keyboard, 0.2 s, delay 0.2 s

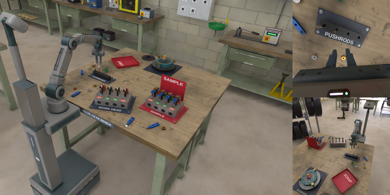R -400 896 1934, 0 100 -1, 99 0 -16, 24. Base. Camera 2050, 3 55 83, 100 -6 0

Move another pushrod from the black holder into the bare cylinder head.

> a2 f8 w9
